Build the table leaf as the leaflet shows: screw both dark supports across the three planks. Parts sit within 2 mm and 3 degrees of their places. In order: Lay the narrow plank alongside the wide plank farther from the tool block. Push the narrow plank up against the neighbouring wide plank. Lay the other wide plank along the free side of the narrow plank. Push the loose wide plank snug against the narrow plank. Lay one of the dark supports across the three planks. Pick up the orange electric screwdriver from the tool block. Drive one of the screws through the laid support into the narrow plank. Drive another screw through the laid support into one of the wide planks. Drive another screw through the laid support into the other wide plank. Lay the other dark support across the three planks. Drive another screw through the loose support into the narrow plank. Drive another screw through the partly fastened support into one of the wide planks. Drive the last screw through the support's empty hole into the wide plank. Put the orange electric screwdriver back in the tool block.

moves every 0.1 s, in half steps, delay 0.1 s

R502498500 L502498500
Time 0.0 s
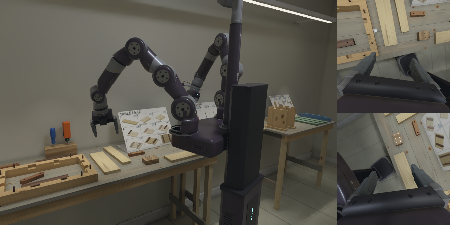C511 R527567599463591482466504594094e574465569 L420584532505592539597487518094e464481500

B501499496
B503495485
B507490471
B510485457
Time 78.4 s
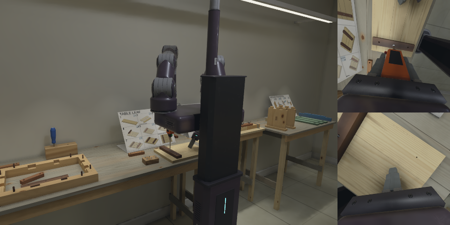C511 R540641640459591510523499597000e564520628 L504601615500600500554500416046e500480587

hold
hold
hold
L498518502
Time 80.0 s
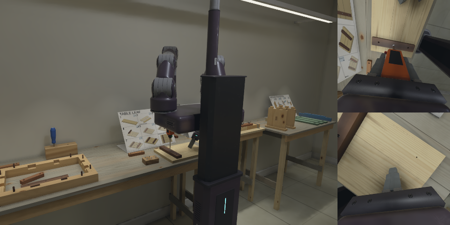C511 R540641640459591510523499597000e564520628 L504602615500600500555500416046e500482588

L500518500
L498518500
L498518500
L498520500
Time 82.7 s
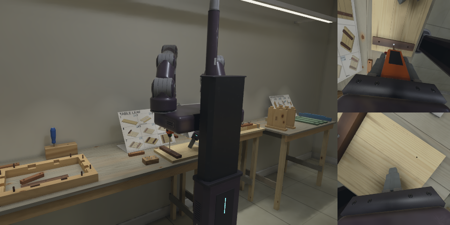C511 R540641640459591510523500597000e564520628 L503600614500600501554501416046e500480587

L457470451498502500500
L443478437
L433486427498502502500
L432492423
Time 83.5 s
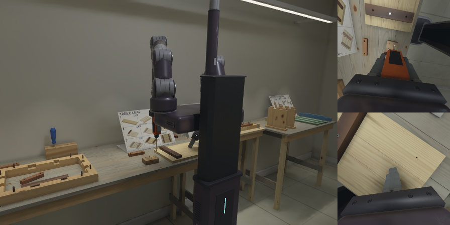C511 R539641640460591510523499597000e564520628 L481595588500600501552501415046e484469576

L490516490
L498512500500502500500
L500504502
hold
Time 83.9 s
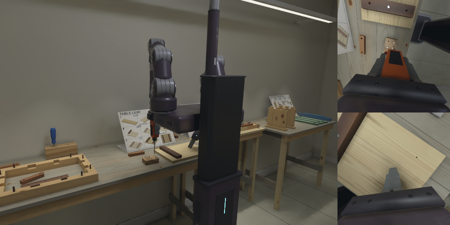C511 R539641640460591510523499597000e564520628 L479599586500600500551500414046e481473576

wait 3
L502502502500498500500
L504506504
L506510506500496500500
L508512506502496498500
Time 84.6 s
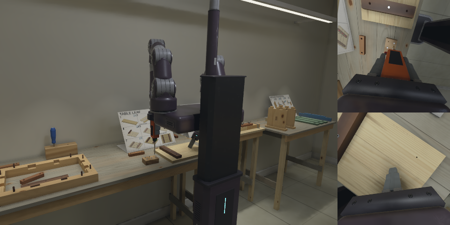C511 R539641640460591510523499597000e564520628 L479600586500600500552500415046e481473577

L506514504
L504514500
L502514498
L500512500
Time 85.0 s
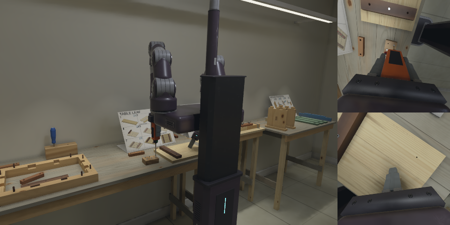C511 R539641640460591510523500597000e564520628 L481603587501600501554501416046e481476581

L500512500e509522450
L498514500498498500500
Le509524450
L500510500e509518448
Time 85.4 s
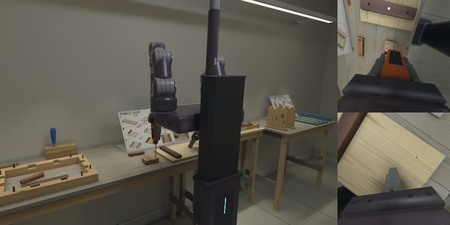C511 R539641640459591510523499597000e564520628 L481604587500600502554501416046e481477581

L500508500e509516446
L500504502
L500494502
L500484502
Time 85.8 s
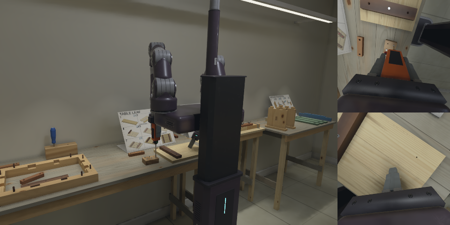C511 R539641640459591510523499597000e564520628 L481604587500600501554501416046e481477581

L500466502
L500454502
L500448502
L500448506
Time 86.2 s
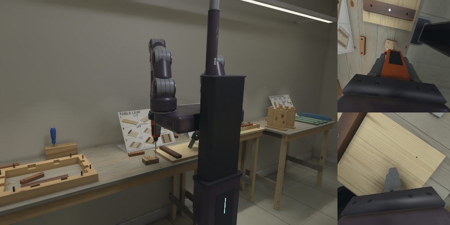C511 R539641640460591510523499597000e564520628 L481597587500600501554501416046e482471578

L506458522
L513470544
L521482574
L526488595
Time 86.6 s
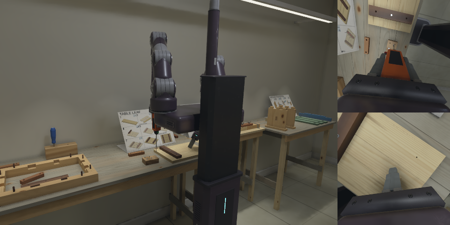C511 R539641640460591510523499597000e564520628 L482588592501600501554500416046e484464574

L530490609
L532492609
L530496605
L526500595
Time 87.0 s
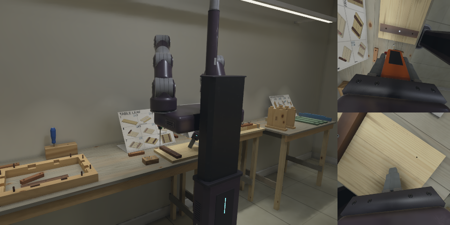C511 R539641640460591510523500597000e564520628 L488586613500600500554500416046e489468580

L521512572
L513524546
L506524522
L500518506
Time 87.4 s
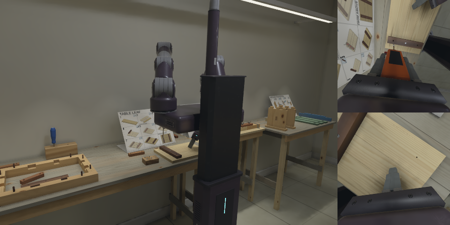C511 R539641640460591510523500597000e564520628 L493589629501600500554500416046e492476588

hold
hold
R498516498 L500498500
hold
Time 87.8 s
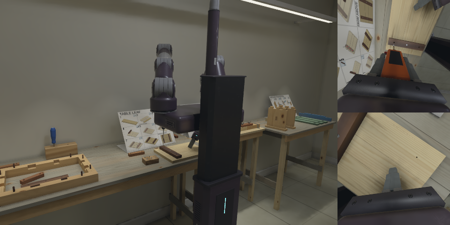C511 R539641640460591510523499597000e564520628 L493592630501600501554500416046e492478589

hold
L500500502
L502500502
L504502502
L504504502500502500500
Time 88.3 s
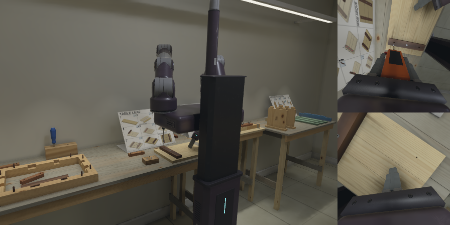C511 R539641640460591510523499597000e564520628 L493592630501600501554500416046e492479589

L504506504
L504508504
L504508502500500498500
L502506500
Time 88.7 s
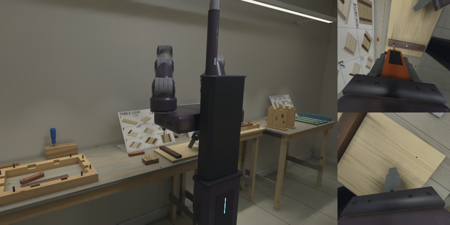C511 R539641640460591510523499597000e564520628 L494594631501600501553500415046e493480590

L500506500
L500506500
L500506500
L500504500
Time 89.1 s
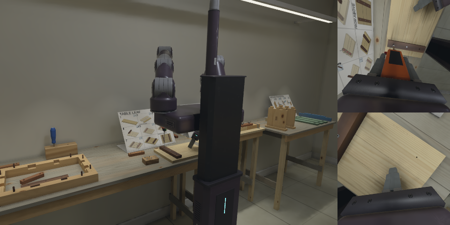C511 R539641640460591510523499597000e564520628 L494596631502600501553500415046e493481591

L500506500
L500508500
L500508500
L500506500
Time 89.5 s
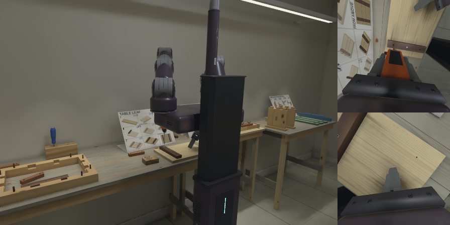C511 R539641640460591510523499597000e564520628 L494598631502600501553500415046e493483592

L500504502
L500502502
hold
hold
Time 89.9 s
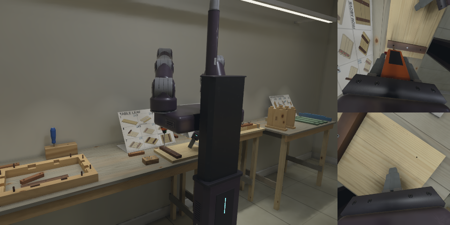C511 R539641640460591510523499597000e564520628 L494599631501600501553500415046e493484593

L500502500
L498506500
L500510500
L500512500
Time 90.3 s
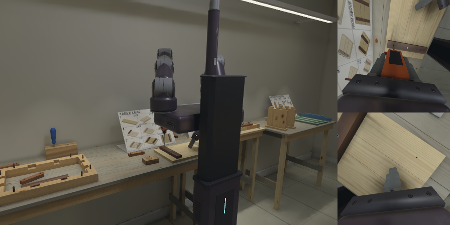C511 R539641640460591510523499597000e564520628 L494600631501600501553500415046e493484593

L500516498
L500518498
L500520498
L500522498
